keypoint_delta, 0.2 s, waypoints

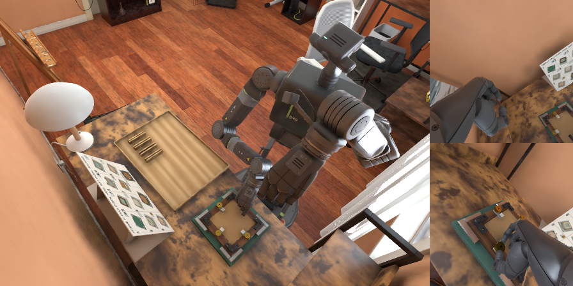R 232 1090 446, 1 100 -1, -48 0 -88, 10, tips 18 29 106, 18 64 108, 7 45 65, -10 42 57, -22 41 52. L 175 524 259, 0 100 0, 75 0 66, 6, tips 17 -32 106, 18 -62 108, 6 -43 74, -10 -41 66, -22 -39 59. Base. Camera 1145, 7 81 59, 100 -8 0

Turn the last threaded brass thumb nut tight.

R502501500498500489498500514t500502499i501497499r500500500l500500500 L501500499496500497503500503t500500501i500500500m500500500r500500500l500500500 B500500500
